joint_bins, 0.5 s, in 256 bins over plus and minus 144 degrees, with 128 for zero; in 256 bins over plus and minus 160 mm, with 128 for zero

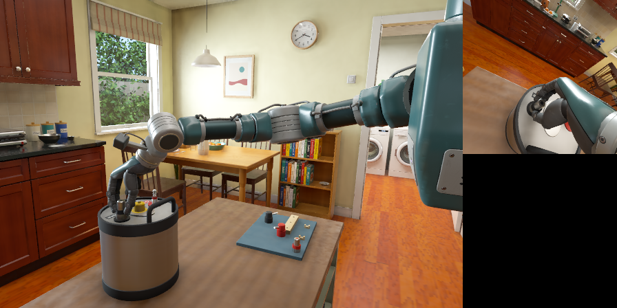R joints 75 16 -82 72 44 -65 70, 693 44 1039, 1 15 -99, 100 -9 0, 18, tips 15 31 124, 25 64 126, 6 63 125, -9 41 58, -21 41 52. Torso joints 827. Base. Camera 147 521 1310, 46 -87 -19, -88 -47 2

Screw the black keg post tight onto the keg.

128 123 128 124 123 116 145 47 127 117 131 129 135 130 128 135 130 128 128 129 128 128 128 129 128 128 128
